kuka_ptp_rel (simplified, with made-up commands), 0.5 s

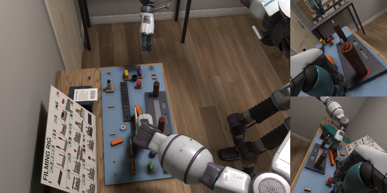R joints 119 74 -90 106 127 -54 -53, 665 -294 187, 6 20 -98, 28 94 21, 0, tips 22 52 153, 34 65 154, 9 64 154. L joints 113 48 -96 95 118 -50 -56, 725 120 41, 0 -8 -100, -4 100 -8, 0, tips 21 -51 153, 34 -64 155, 9 -64 154. Torso joints 406. Base. Camera 828 760 1167, -9 -60 -79, -99 13 1

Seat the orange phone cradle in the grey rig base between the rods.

R: PTP_REL {A1 0.01, A2 -0.01, A3 -0.01, A4 0.04, A5 -0.05, A6 0.02, A7 0.06}
L: PTP_REL {A1 0.82, A2 -1.94, A3 -1.17, A4 0.05, A5 -0.44, A6 1.46, A7 1.82}
